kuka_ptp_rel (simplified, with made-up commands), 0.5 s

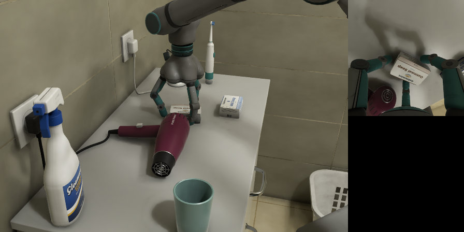R joints -18 38 14 64 0 64 141, 680 143 23, 0 0 -100, -55 -84 0, 86, tips 0 -52 179, 46 27 179, -46 26 179. Camera -183 636 538, 78 -42 -47, -48 -88 0

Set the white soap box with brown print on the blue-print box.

GRIP(69.3)
SET_thumb({thumb_x 0.0, thumb_y 11.1, thumb_z -0.1})
SET_index({index_x -8.9, index_y -5.1, index_z -0.4})
SET_middle({middle_x 9.0, middle_y -5.1, middle_z -0.6})
